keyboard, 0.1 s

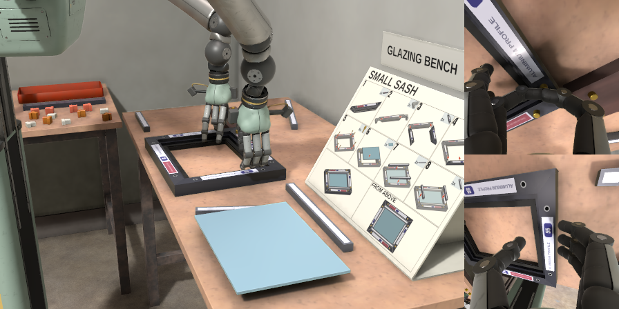R 32 470 1249, -9 96 28, 32 30 -90, 50, tips 0 -35 145, 23 33 147, 0 33 147, -23 33 146. L -40 513 1575, 1 100 2, 31 -2 95, 0, tips 0 8 125, 23 -78 145, 0 -4 126, -23 -84 143. Base. Camera 548, 0 35 94, 100 1 0

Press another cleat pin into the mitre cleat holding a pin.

R> w1 x1 L> d1 r9 z2 thumb 0 9 3 index 0 -7 -4 middle 0 -13 5 ring 0 -6 -5
